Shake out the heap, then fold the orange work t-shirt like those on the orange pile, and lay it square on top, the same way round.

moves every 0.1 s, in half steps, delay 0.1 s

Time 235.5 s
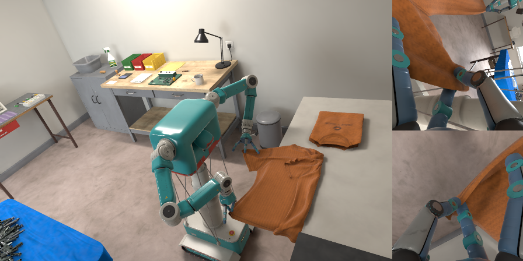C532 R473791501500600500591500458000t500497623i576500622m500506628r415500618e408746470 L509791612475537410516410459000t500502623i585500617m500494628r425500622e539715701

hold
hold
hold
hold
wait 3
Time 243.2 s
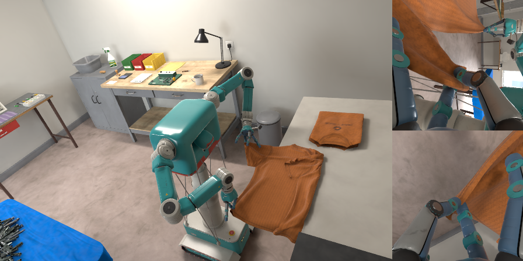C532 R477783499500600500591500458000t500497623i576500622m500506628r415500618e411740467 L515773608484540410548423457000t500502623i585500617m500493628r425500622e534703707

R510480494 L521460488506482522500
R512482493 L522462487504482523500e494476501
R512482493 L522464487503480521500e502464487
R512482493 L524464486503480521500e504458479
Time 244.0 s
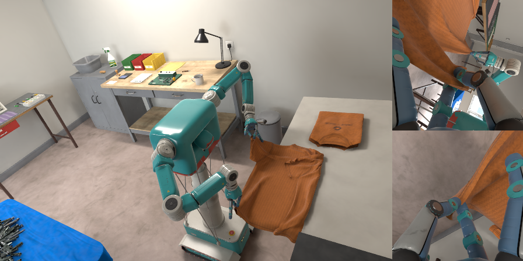C532 R483776495500600500591500458000t500497623i576500622m500506628r415500618e417733466 L526758601498543410583450474000t500502623i585500617m500494628r425500622e532690706

R516486491 L531470482502478522500
R516488491 L533474481502480522500
R517488490 L533476481502480522500
R517488490 L534478480502478522500
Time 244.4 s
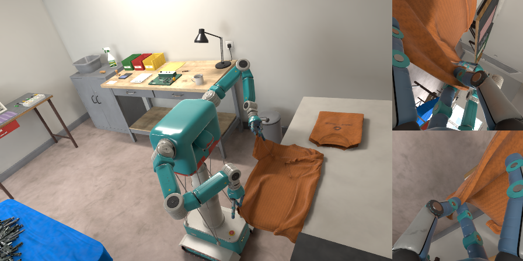C532 R487774493500600500591500458000t500497623i576500622m500506628r415500618e419731467 L534752597504544411593465487000t500502623i585500617m500494628r425500622e533686703

R516490491 L534480480502478522500
R517492490 L535482477499478522500
R517492490 L535484477499480522500
R517494490 L536486479499480522500
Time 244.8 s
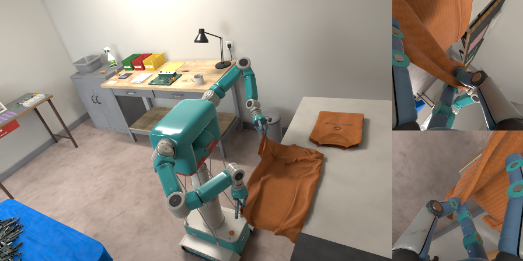C532 R491773490500600500591500458000t500497623i576500622m500506628r415500618e422731467 L542749592511546412598482503000t500502623i585500617m500494628r425500622e535682697

R517494490 L536488479499478522500
R517494490 L535490477499480522500
R517496490 L536494479500484521500
R519498489 L538496478500486521500
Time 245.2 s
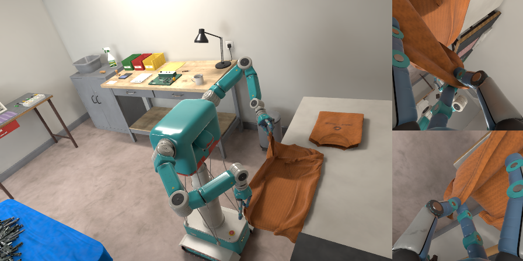C532 R495772488500600500591500458000t500497623i576500622m500506628r415500618e426730468 L551748587516548414598498517000t500502623i585500617m500494628r425500622e537680692

R519498489 L538498478499486519500
R517498490 L538500478499486519500
R517500490 L538502478500486521500
R517502490 L538504478500486521500
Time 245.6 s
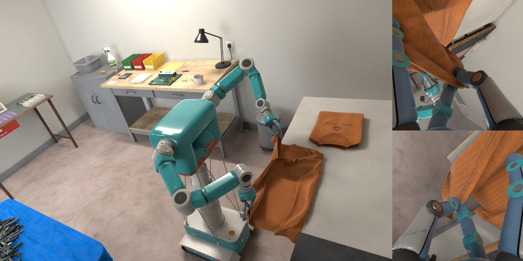C532 R499772486500600500591500458000t500497623i576500622m500506628r415500618e429730469 L559748582518551416595512527000t500502623i585500617m500494628r425500622e540681686

R517502490 L535506477499486519500
R517502490 L535508477499484519500
R517504490 L536510479500484521500
R517506490 L536512479499484519500
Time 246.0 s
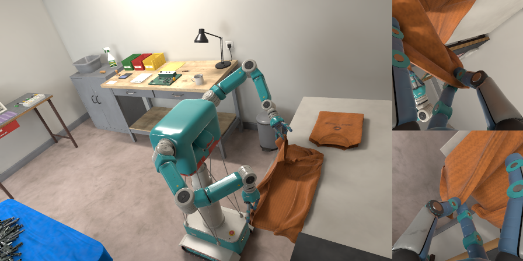C532 R503774483500600500591500458000t500497623i576500622m500506628r415500618e432730471 L568750577519554418589526538000t500502623i585500617m500494628r425500622e542682679

R517506490 L534516480499484519500
R519506489 L534516480499484519500
R519506489 L534518480499484519500
R517508490 L533522481499484519500
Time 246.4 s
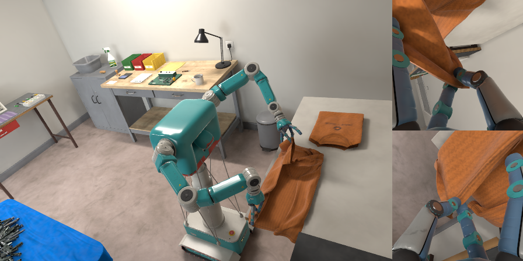C532 R507776481500600500591500458000t500497623i576500622m500506628r415500618e435730472 L576755572521556420579538548000t500502623i585500617m500494628r425500622e545685672

R517510490 L531524482499484519500
R516510491 L529524483499484519500
R516510491 L529524483499484519500
R516512491 L528528481499484519500
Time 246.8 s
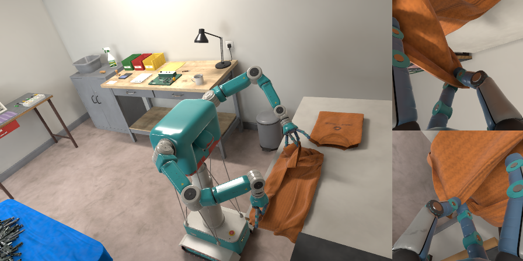C532 R511779478500600500591500458000t500497623i576500622m500506628r415500618e439731474 L583761568522559422567549556000t500502623i585500617m500494628r425500622e547689665

R514514492 L528530484498482517500
R514512492 L526532485498482517500
R514512492 L524532486499482519500
R512514493 L522534487499484519500
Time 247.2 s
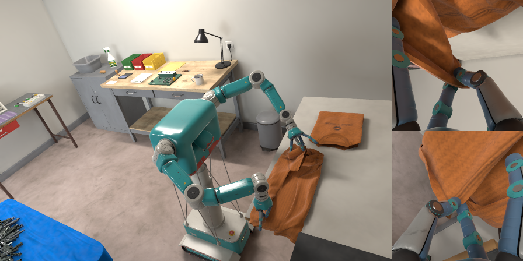C532 R514782477500600500591500458000t500497623i576500622m500506628r415500618e441732476 L588767565523561425554557563000t500502623i585500617m500494628r425500622e549693659

R512516493 L521536488498484517500i499500500
R512516493 L519536489498482517500
R511516496 L517538490498482517500i499500501
R509516495 L516538491498482517500i496500502
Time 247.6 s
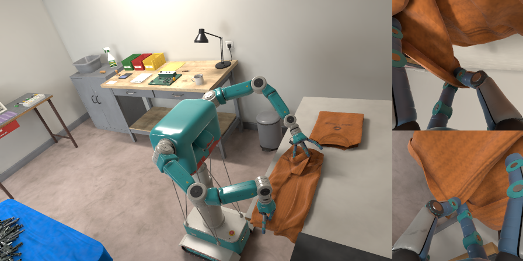C532 R518786475500600500591500458000t500497623i576500622m500506628r415500618e445733479 L594776562524564427535564568000t500502623i584500618m500494628r425500622e549701650

R509516495 L514540492498482517500
R509518495 L514540492498482517500i498500501
R507518496 L509540492498482517500i497500501
R503510498 L504524495499488510500
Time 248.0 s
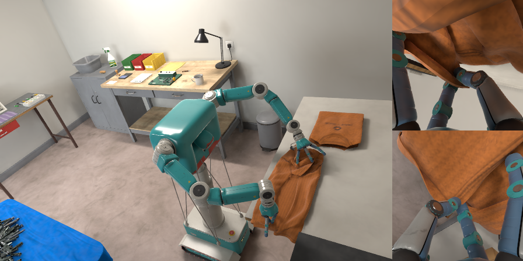C532 R520791474500600500591500458000t500497623i576500622m500506628r415500618e447734481 L597786560525567430517568571000t500502623i580500620m500494628r425500622e549708644

hold
L499496503500498500500i497500501
hold
Li498500501
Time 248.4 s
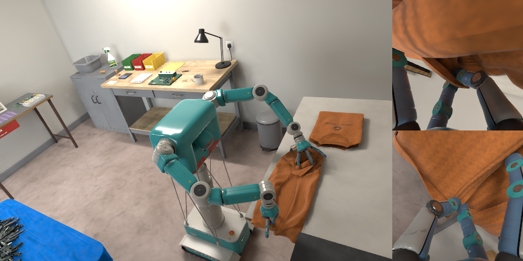C532 R520791473500600500591500458000t500497623i576500622m500506628r415500618e447735481 L597787560526567431514568571000t500502623i576500621m500494628r425500622e549709643

hold
hold
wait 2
L497492511509508495500
L495486519517516490500
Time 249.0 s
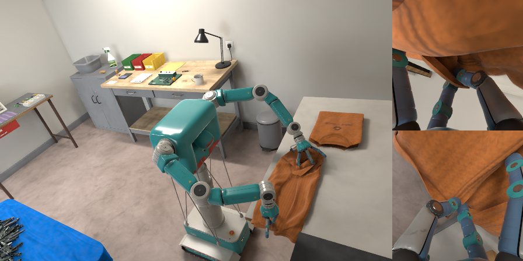C532 R520791473500600500591500458000t500497623i576500622m500506628r415500618e447735481 L597787561525568432517566573000t500502623i576500622m500494628r425500622e549707643

L494482522520518486500
L493486523520518486500
L494486525521520488500
L493486523521520488500
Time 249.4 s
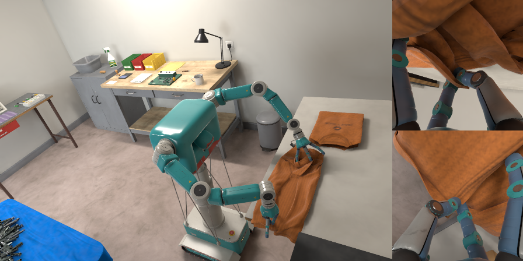C532 R520791473500600500591500458000t500497623i576500622m500506628r415500618e447735481 L596784565524575438531555578000t500502623i575500622m500494628r425500622e548700641

L494484522521518485500
L493484520521518485500
L493484520521518488500
L493486520521518488500
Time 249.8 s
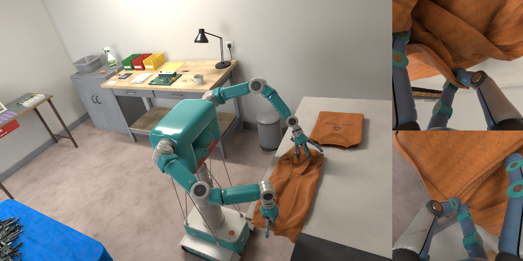C532 R520791473500600500591500458000t500497623i576500622m500506628r415500618e447735481 L595781571524582448549536580000t500502623i575500622m500494628r425500622e544691637

L492486518521520485500e488474488
L491486517521520485500e492480495
L491488517520518486500e494482497
L492486514520518486500e494482497
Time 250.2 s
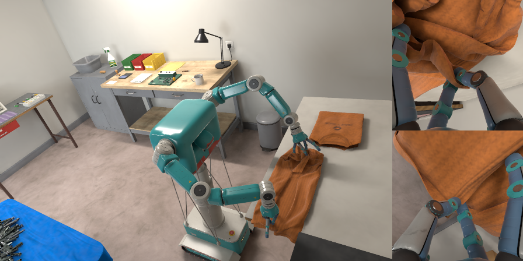C532 R520791473500600500591500458000t500497623i576500622m500506628r415500618e447735481 L594779574526586457561520577000t500502623i575500622m500494628r425500622e543687636

L490486515519522489500
L490486515517526493500
L490488515516526495500e503496517
L491486512515526494500e505498520
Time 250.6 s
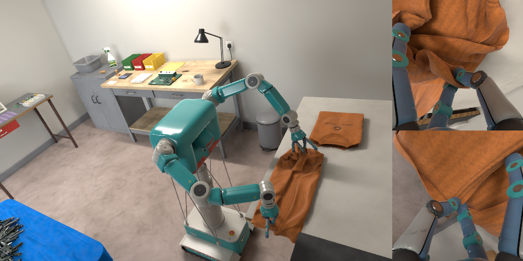C532 R520791473500600500591500458000t500497623i576500622m500506628r415500618e447735481 L592777578525590465576504565000t500502623i575500622m500494628r425500622e542683637

L492486514515526494500e504498519
L492486514515526494500e505498516
L491488512515528494500e505500516
L491488512515528494500e505502516
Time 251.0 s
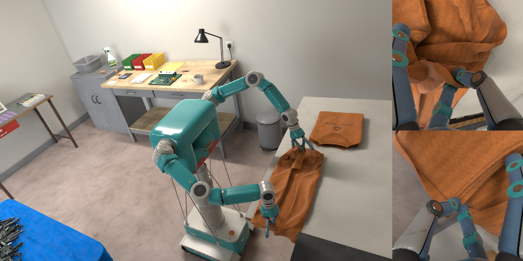C532 R520791473500600500591500458000t500497623i576500622m500506628r415500618e447735481 L591775581523593470586495551000t500502623i575500622m500494628r425500622e543682640

L491488512515526494500e505502516
L491488512515526494500e505502516
L490488511516526495500e504504511
L490488511516526495500e504504514
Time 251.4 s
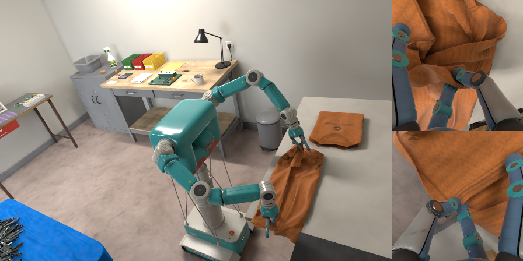C532 R520791473500600500591500458000t500497623i576500622m500506628r415500618e447735481 L589774583522595477594486532000t500502623i575500622m500494628r425500622e543682644

L492488510515526494500e504504514
L490490511515526494500e504504514
L489488509515526494500e503504510
L490490506513526495500e500500504
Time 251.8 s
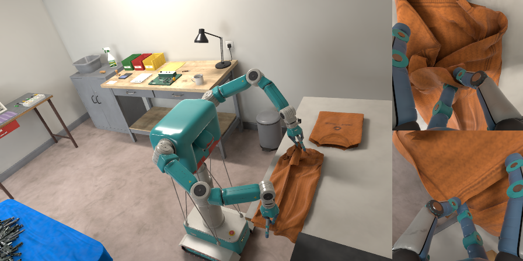C532 R520791473500600500591500458000t500497623i576500622m500506628r415500618e447735481 L587771585522596484597479508000t500501623i575500622m500494628r425500622e544683647

L493494504510516497500
hold
hold
hold
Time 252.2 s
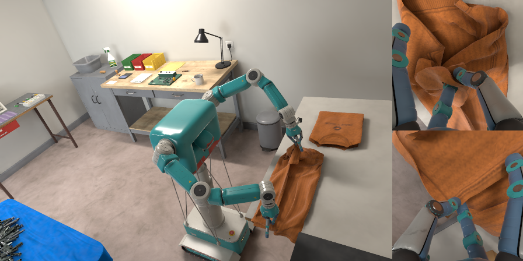C532 R520791473500600500591500458000t500497623i576500622m500506628r415500618e447735481 L586771586522597487597477501000t500502623i575500622m500494628r425500622e544683647

hold
hold
hold
L498496501
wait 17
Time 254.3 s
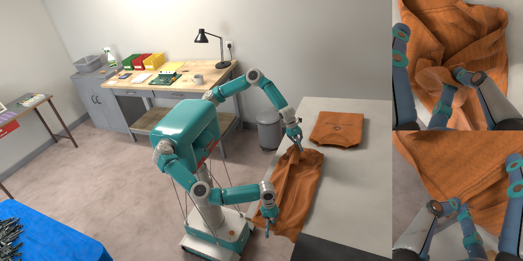C532 R520791473500600500591500458000t500497623i576500622m500506628r415500618e447735481 L586771586522597487597477501000t500502623i575500622m500494628r425500622e544683647

hold
hold
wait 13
R495486503 L488478503
R491474505 L477460504501500502500
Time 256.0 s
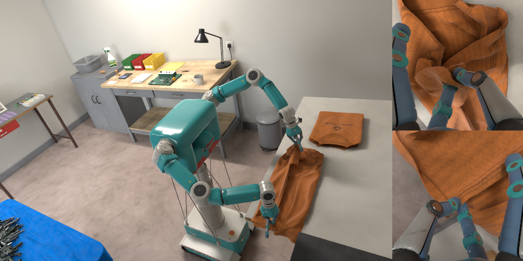C532 R520791473500600500591500458000t500497623i576500622m500506628r415500618e447735481 L586771586522597487597478501000t500502623i575500622m500494628r425500622e544683647

R488468507 L468454505
R486470508 L466458506502500503500
R486474508 L467462508
R486474508 L466462509502500503500
